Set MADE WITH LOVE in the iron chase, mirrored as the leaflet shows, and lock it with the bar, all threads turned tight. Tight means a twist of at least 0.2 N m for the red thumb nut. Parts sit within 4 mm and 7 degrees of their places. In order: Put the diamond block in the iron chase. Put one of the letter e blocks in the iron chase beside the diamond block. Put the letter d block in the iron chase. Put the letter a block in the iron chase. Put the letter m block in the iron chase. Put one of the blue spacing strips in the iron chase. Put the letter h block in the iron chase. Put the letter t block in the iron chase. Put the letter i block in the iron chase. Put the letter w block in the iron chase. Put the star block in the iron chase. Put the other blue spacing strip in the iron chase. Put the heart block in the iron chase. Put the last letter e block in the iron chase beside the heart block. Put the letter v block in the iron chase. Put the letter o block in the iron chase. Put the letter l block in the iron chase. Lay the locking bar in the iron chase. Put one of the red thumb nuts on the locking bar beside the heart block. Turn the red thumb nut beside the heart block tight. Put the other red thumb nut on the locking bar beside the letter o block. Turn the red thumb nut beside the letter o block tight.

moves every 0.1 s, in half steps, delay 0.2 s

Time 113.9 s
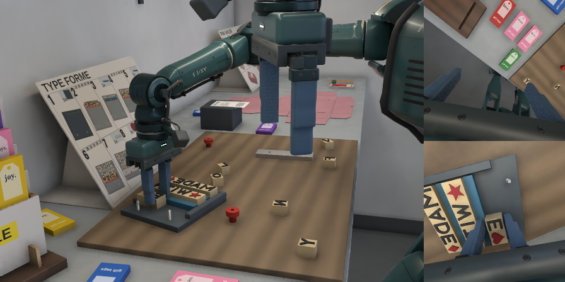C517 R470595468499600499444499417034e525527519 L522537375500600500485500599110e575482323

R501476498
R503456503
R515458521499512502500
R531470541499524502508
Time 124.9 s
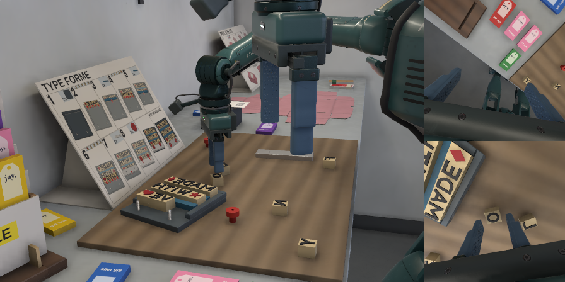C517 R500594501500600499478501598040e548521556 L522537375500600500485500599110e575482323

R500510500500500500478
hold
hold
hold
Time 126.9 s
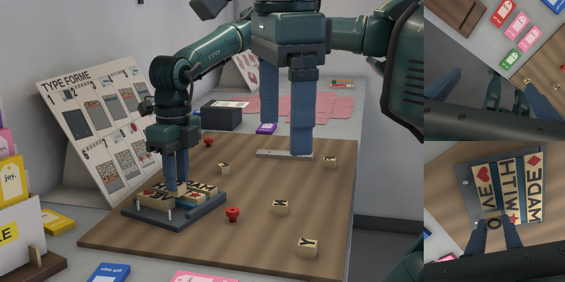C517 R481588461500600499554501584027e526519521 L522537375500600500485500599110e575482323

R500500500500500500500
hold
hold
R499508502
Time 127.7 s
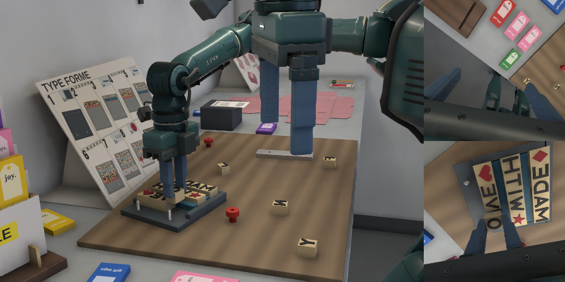C517 R480590461500600499556501583027e525521519 L522537375500600500485500599110e575482323

R498514504
R498506504
R499504502
hold
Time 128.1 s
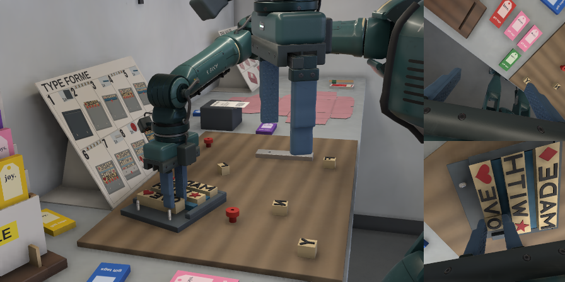C517 R480595461500600499556501583027e525523519 L522537375500600500485500599110e575482323

hold
R499500502500500500510
R499500502500500500505
R500500500
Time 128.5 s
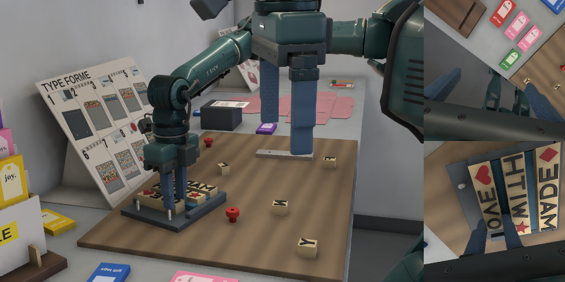C517 R480596461499600499556501583027e525524519 L522537375500600500485500599110e575482323

hold
R500496500
R500476500
R501456503
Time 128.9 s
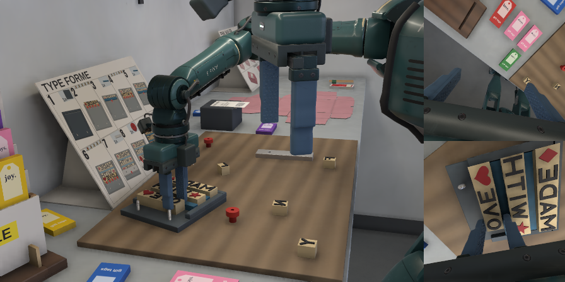C517 R480596461499600499556501583032e525524519 L522537375500600500485500599110e575482323

R508458523500490500500
R520474547500476500508
R532488576500462500500
R541494599500452500500
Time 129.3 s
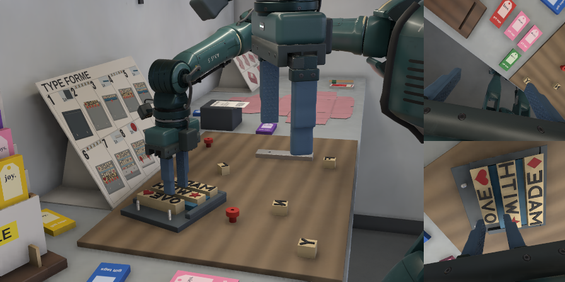C517 R481588464499600499551501586032e526520522 L522537375500600500485500599110e575482323

R546498610500448500500
R547500608500448500500e564492591
R544500609501448498500
R545500607501446498500
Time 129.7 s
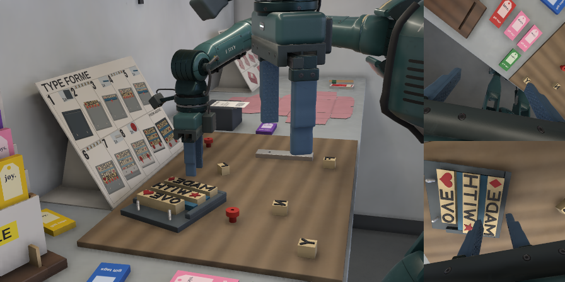C517 R490587485499600499518501598040e535519541 L522537375500600500485500599110e575482323

R547500608501446498500
R545502605501448498500
R534512585502458501500
R524522557502472501500
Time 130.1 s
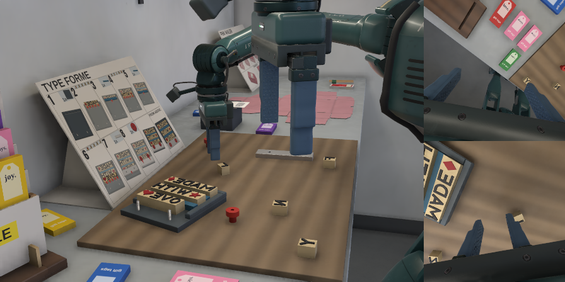C517 R499587509499600499479501598040e551519558 L522537375500600500485500599110e575482322

R512516529501486498500
R503506508
hold
hold
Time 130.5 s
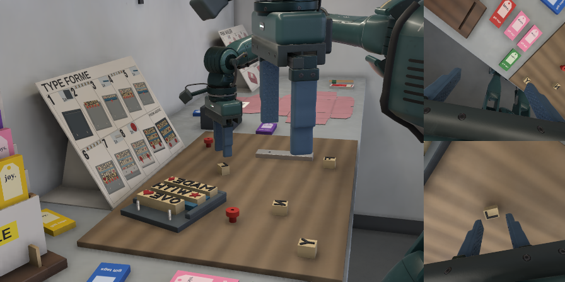C517 R504590519499600499462501592040e562521566 L522537375500600500485500599110e575482322

R500500500
hold
R501510498
R502528494500498500500
R503538493
R502536496
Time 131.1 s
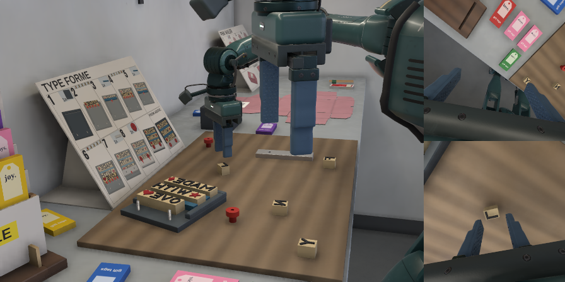C517 R504591519500600499462501592040e562521565 L522537375500600500485500599110e575482322

R501526498
R500514500
R500504500499500502478
Re499490497
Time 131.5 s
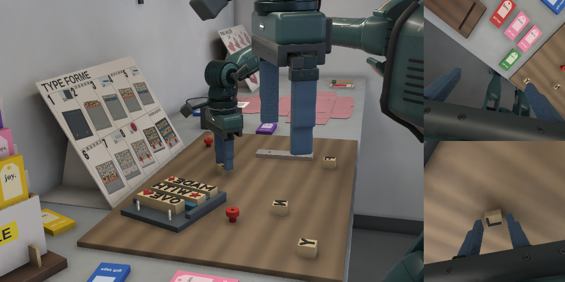C517 R504598518500600499461501592040e560524565 L522537375500600500485500599110e575482322

R500500500500500500500
hold
hold
hold
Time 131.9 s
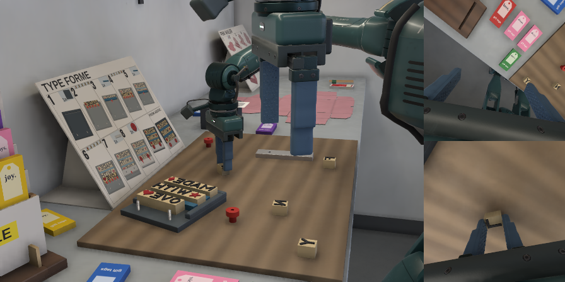C517 R504599518499600499461500592027e560523565 L522537375500600500485500599110e575483323

R500486500
R500462500
R495446487500506500500
R488444465500516500500
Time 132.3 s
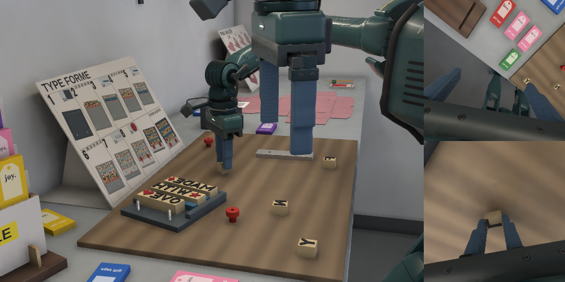C517 R504597518499600499461501592027e560522565 L521537375500600500485500599110e575482323

R477456434500530500500
R469476407500544500500
R465490390500552500500
R464498383500554500500
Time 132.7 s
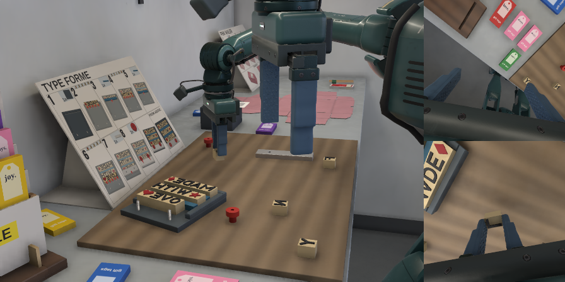C517 R501586508499600499477501597027e556519562 L522537375500600500485500599110e575482323

R464500383499554502500
R465502386499554502500e431492411
R464500383497554501500
R463500385498554499500
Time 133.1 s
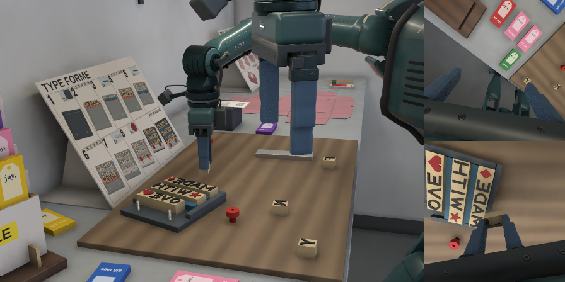C517 R493586483500600500516500599027e539518546 L522537375500600500485500599110e575482323

R468508398500548500500
R477516426500536500500
R487516458499520502500
R494510482499508502500
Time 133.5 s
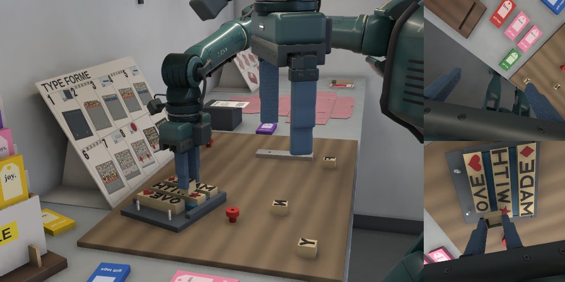C517 R486587461500600500551500586027e527518525 L521537375500600500485500599110e575482323

hold
hold
hold
R501508503
R501516503
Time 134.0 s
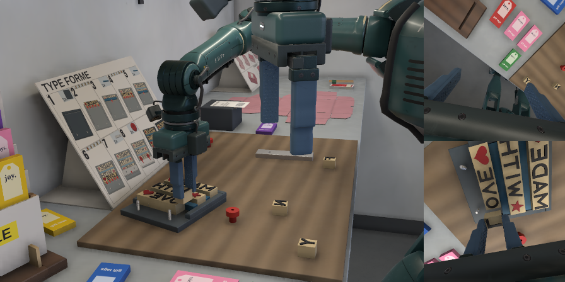C517 R485589457499600499556501583027e525519519 L522537375500600500485500599110e575482323

R499518502
R497514501
R500512500
R500510500
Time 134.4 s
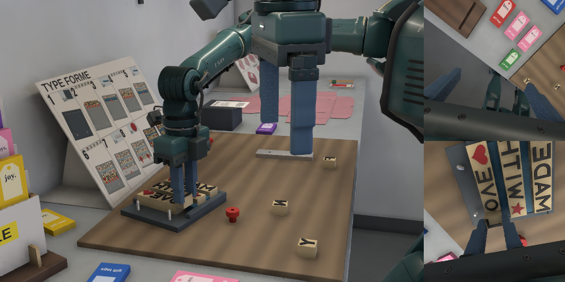C517 R485591457499600499556501583027e525521519 L522537375500600500485500599110e575482323

R500512500
R499514502
R501512503
R501508503
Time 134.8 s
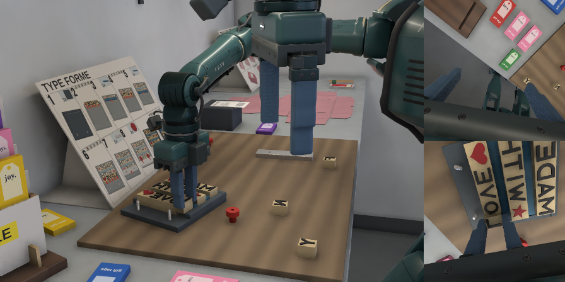C517 R485594457499600500556501583027e525522519 L522537375500600500485500599110e575482323

R501504503
R499502502
hold
hold
R500500500500500500510
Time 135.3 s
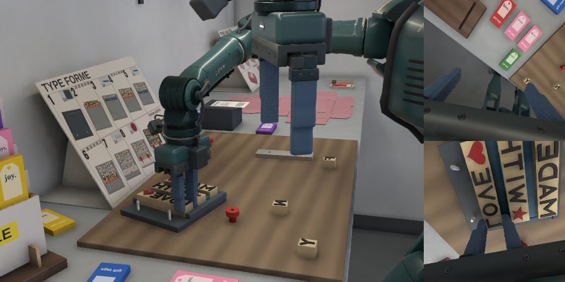C517 R485596458499600499556501583027e525523520 L522537375500600500485500599110e575482323

R500500500500500500505
hold
hold
R500496500
